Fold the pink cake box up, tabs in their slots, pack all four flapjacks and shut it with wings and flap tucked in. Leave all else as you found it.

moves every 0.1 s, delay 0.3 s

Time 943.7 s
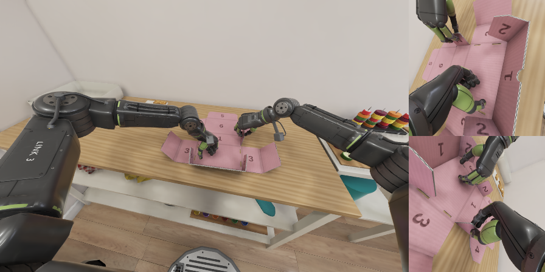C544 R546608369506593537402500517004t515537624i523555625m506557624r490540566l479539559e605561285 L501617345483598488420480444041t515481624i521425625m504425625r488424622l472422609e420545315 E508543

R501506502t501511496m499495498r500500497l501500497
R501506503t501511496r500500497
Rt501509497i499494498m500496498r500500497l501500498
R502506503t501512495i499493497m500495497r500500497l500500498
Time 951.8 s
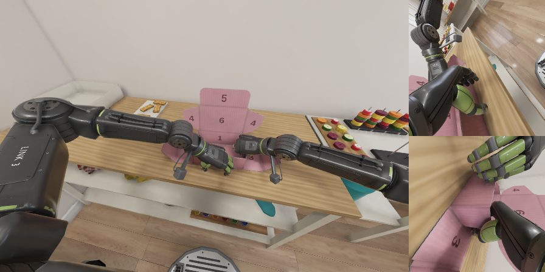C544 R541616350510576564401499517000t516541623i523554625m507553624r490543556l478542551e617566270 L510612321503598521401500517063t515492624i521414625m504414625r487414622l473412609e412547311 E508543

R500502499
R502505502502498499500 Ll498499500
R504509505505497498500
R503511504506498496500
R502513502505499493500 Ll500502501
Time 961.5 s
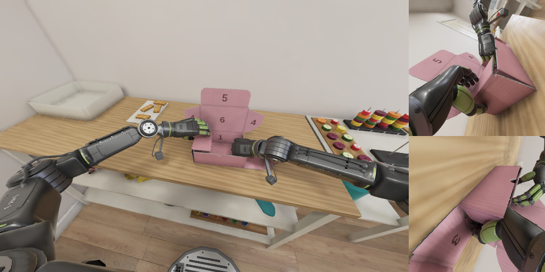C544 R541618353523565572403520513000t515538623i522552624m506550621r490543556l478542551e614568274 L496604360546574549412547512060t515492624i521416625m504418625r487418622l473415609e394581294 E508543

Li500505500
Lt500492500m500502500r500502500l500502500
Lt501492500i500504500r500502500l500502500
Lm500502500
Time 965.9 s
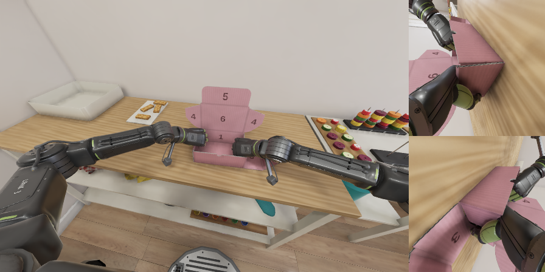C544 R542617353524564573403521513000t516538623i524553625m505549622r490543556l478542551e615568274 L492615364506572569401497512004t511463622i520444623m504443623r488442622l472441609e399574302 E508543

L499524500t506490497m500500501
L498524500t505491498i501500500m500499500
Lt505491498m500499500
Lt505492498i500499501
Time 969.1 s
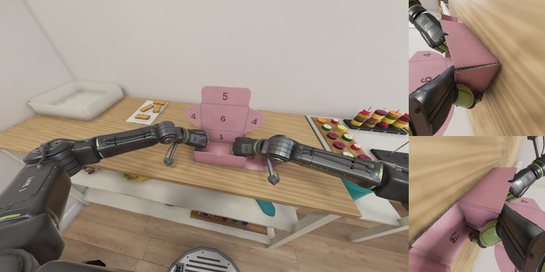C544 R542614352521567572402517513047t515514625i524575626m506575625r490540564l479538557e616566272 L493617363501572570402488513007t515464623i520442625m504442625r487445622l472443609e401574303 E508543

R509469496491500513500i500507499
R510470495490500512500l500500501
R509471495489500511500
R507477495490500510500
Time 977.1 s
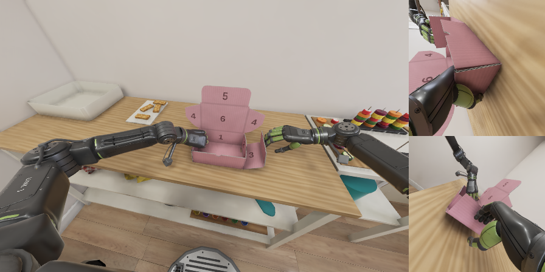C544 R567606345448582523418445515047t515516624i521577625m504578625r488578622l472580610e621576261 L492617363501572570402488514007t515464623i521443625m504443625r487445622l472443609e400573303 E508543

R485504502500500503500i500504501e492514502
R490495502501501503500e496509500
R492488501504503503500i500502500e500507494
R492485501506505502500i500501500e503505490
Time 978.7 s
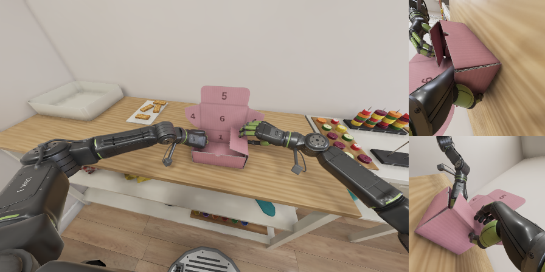C544 R542599351453569555423437514035t516525623i521575625m504576625r488574622l472576610e618585258 L492617363502572570402489514007t515464623i521443625m504443625r487445622l472443609e400573303 E508543

R494508503502502490500t500492500i500505500m500504500r500505500l500504499
R495508502502502490500t500494500i500503500r500502500
Rt500498500i500503500
Rt500501500i500501500
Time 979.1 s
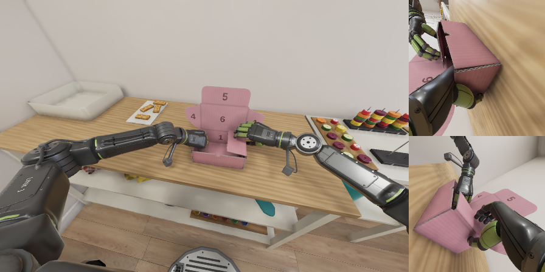C544 R539602352466573560416448515053t515513624i521581625m504581625r488581622l472583610e619579261 L492617363501572570402488514007t515465624i521443625m504443624r487445622l472443609e400574303 E508543

hold
hold
Ri500499500
Rt500501500
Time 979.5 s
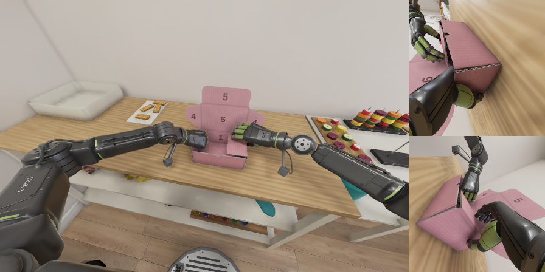C544 R539603353472574561413454516057t515511624i521584625m504582625r488582622l472584609e620577262 L492617363501572570402488514007t515464623i521443625m504443625r487445622l472443609e400574303 E508543

R500501501500500499500
Rt500502500i500498500
hold
Rt500501500
hold
R498500500500500499500r500496500l501496500
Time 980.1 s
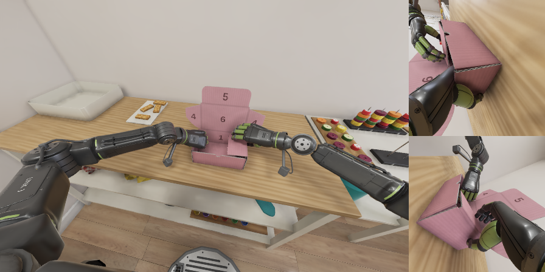C544 R539604353472574561412454516056t515511624i521583625m504582625r488582622l472584609e620577262 L492617363501572570402488514007t515464623i521443625m504443625r487445622l472443609e400574303 E508543

R498504500501501494500t501508500i500496500m500498500r500495500l501495500
R497507500501502488500
R498508501501503486500i500496500r500497500
R499507501502502487500t501506500i500494500m500498500r500497500l500498500e498486509
R500507501502501486500m500497500r500497500l500497500
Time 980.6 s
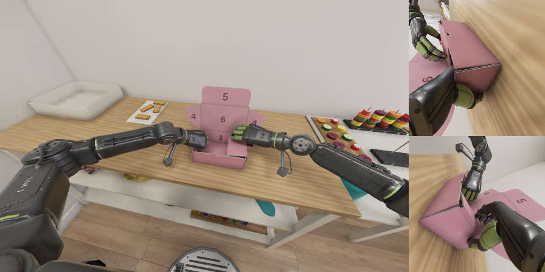C544 R539605353480576562409462516051t515515624i521581625m504581625r488578622l473580609e620573264 L492617363501572570402488514007t515464623i521443625m504443625r487445622l472443609e400574303 E508543

R500507501502501486500t500505500i500495500m500497500r500497500l500497500
R500506501501501487500t500505499i500495500m500497500r500497500l500497500
R501506502501501488500t500506499i500495500m500496500r500497500l500497500
R501505501501500490500t501506499i500495499m500496500r500497500l500496500
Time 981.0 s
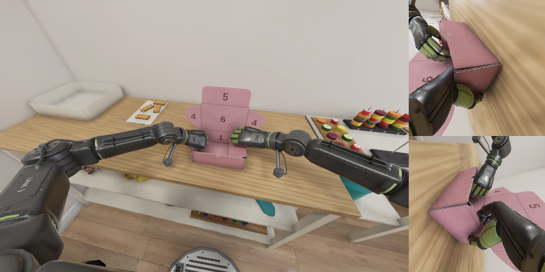C544 R540608353496576565404481518043t515519624i521577625m504578625r488575622l473577609e619569267 L492617363501571570402488514007t515464623i521443625m504443625r487445622l472443609e400574303 E508543

R502504501501500492500t501507499i500494499m500496500r500497500
R502503501500500492500t501508499i500494499m500497500r500497500l500497500
R501503501500500491500t500508499i500494500m500497500r500497500l500497500
R501503501501500491500t500507498i500493499m500496499r500497500l500497500
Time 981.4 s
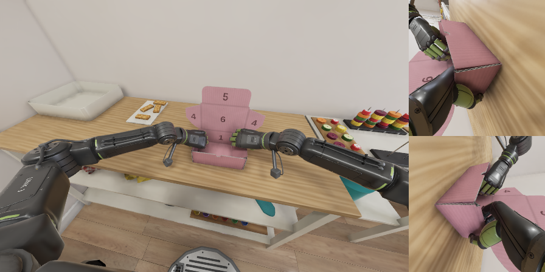C544 R541610354508575566402495518033t515525623i521572625m504573625r488571622l473572609e617569270 L492617363501572570402488514007t515464623i521443625m504443625r487445622l472443609e400574303 E508543

R502503501501500492500t500508498i500492498m500496499r500497500l500497500
R503503500501500492500t501509498i500492498m500496499r500497500l500497500
R503503500501500494500i500491498
R504502501502500504500t501508498i500490498m500497500
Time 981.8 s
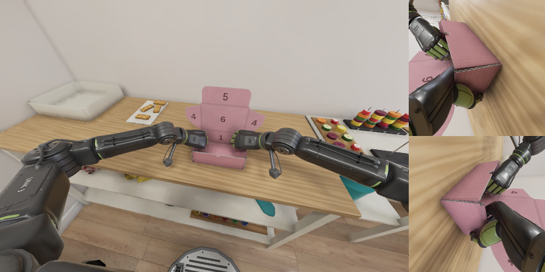C544 R542611354517573566402507518023t515530622i521569625m504569624r488567622l473569609e616568272 L492617363501572570402488514007t515464623i521443625m504443625r487445622l472443609e401574303 E508543

R505502502502500512500t501509498i500488498r500499500l500499500
R505502502502500510500t501510498i499487498m500498500r500499500l500499500
Rt502511497i499485496m500496499r500498500l500498500
Rt502512497i499484496m500494499r500498500l500498500
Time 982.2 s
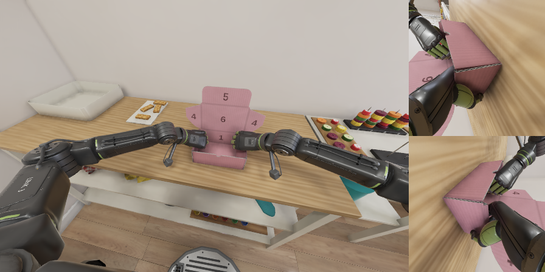C544 R543612354514572568402503518019t515534622i521569625m504566624r488565622l473567609e617569270 L492617363501571570402488513007t515464623i521443625m504443625r487445622l472443609e401574303 E508543

Rt503513496i499483495m500494498r500497500l500497500
Rt503515495i499483495m500494498
Rt504516495i499482495m500494498
R502503502t504517494i499482494m500493498
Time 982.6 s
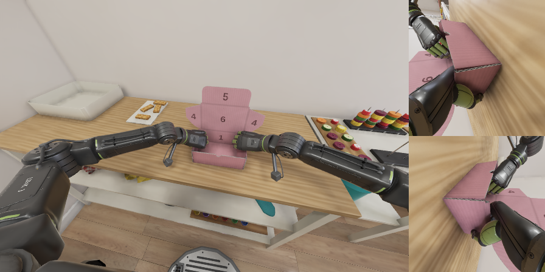C544 R543612354512571569402499517016t514535622i521567625m504564624r488562622l472564609e618570269 L492617363501572570402488513007t515464623i521443625m504443625r487445622l472443609e401574303 E508543

R502505502t504518493i499481494r500499500l500499500
R502508502499501499500
R502511502499501498500
R501513502499500498500t506518493i500483494m501493497r500498500l500499500
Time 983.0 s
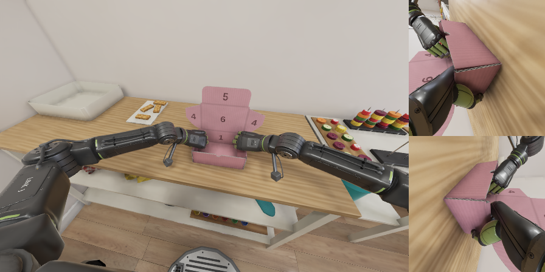C544 R543612354512571569402499517014t513536622i520566625m504563624r488561622l472563609e618570269 L492617363501571570402488513007t515464623i521443625m504443625r487445622l472443609e401574303 E508543

R500514502498500498500
R500515501t506518494i500489497m500496499
R500516501
R500516500499500499500t505520492r500499500l500499500
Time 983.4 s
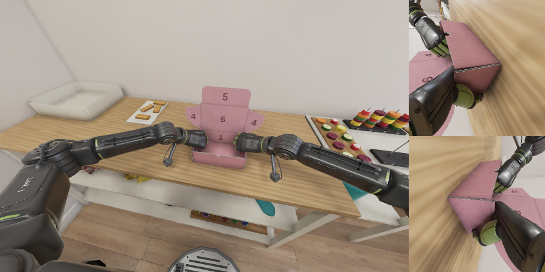C544 R543615354514571569402502518006t513538621i520558623m505558622r488559622l472562609e617571270 L492617363501571570402488513007t515464623i521443625m504443625r487445622l472443609e401574303 E508543

R500517500t505521491m500498500l500498500
Rr500499500
hold
R500516501t506521492
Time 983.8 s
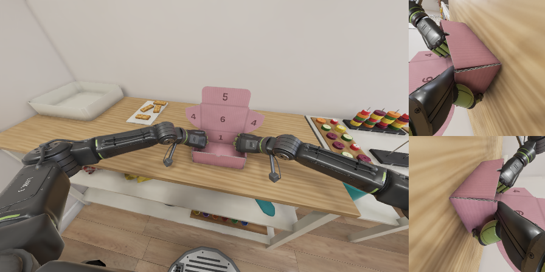C544 R543615355515571568402503519004t512538622i520557623m504558623r488558622l472560609e617571270 L492617363501571570402488513007t515464623i521443625m504443625r487445622l472443609e401574303 E508543

hold
Rt506518493i500493498
R500518501t505514495i500495498m500499500
R500521501t505511496i501496499m500500501
R500523501t505509497i501498499m500501500
R501523501t505509498i500499500m500501500
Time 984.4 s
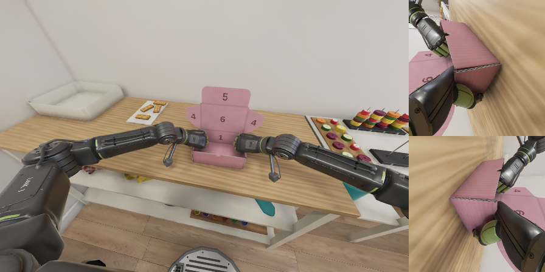C544 R543616355515572568402503519004t512538622i520557624m504558623r488558622l472559609e616571271 L492617363501571570402488513007t515464623i521443625m504443625r487445622l472443609e401574304 E508543

Rt504508498
R502520501t504508498m500501501
Rt504508498i501500500
Rt504508498i500501500
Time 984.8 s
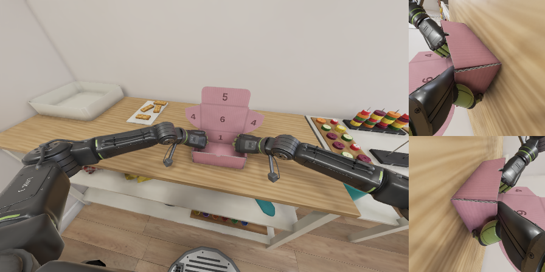C544 R543617355515573566402502519007t512535623i521557624m504559623r488558622l472559609e616572271 L492617363501571570402488513007t515464624i521443625m504443625r487445621l472443609e401574304 E508543

Rt504507498i500501500 L498513502t500494499
R502517502504498494500 L498507500503501499500t500498500i500501500r500501500
R501515503504497490500 L498501499502501499500t500501500i500499500m500499500r500499500l500499500
R502514503504498492500t503508498i500499500r500498500l500499500 L499500500t500503500i500497500m500496500r500496500l500496500
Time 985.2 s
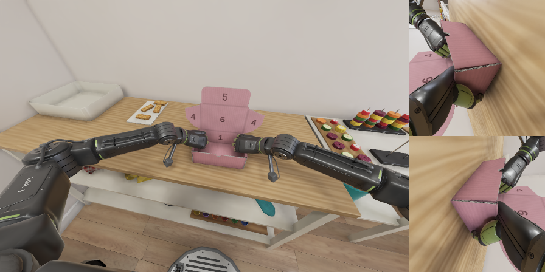C544 R543617354515574566402503519009t512535623i521557624m504560624r488558622l472559609e616572272 L492617363500571570402488513007t515465624i521443625m504443625r487445621l472443609e401574304 E508543

L499498500503500499500t500499499i500499500m500499500r500499500l500499500
L499492497499498497500t500501499i500498500m500498500r500498500l500498500
L499491498t500509500i500491500m500491500r500488500l499488500
L500494500500499498500t500524501i500480501m500480501r500480500l500481501
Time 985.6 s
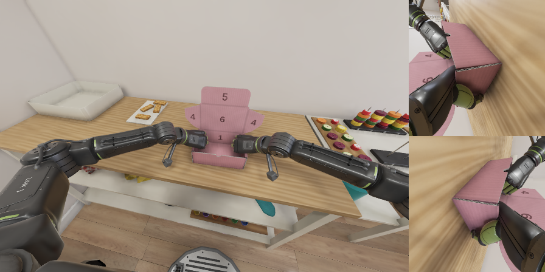C544 R543618354520572566402512517008t514535623i521557624m504560624r488556622l472559609e615571273 L492617362501572570402488513012t515467624i521441625m504440624r487443622l472441609e401574302 E508543

Lt500519501i500481501m500483501l500481500
Lt500511500m500488500r501487500l501488500
R500500501500500500500 Ll500493499
Lr500496500
